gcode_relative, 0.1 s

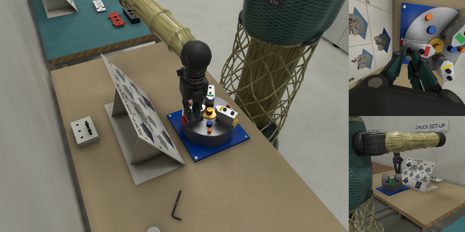R 680 -45 166, 0 1 -100, -77 64 0, 17. Base. Camera 1197 246 832, -53 -37 -76, -58 81 1

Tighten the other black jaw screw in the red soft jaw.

G4 P0
